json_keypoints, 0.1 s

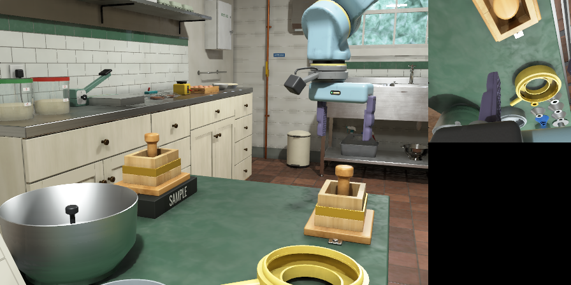R 453 39 201, 1 1 -100, -97 25 -1, 72. Camera 337 821 320, 39 -90 -18, -92 -40 0
{"arm": {"points": [451.6, 37.7, 321.3, 497.1, 27.2, 201.6, 408.3, 50.2, 201.0]}}

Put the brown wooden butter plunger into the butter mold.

{"done": true}
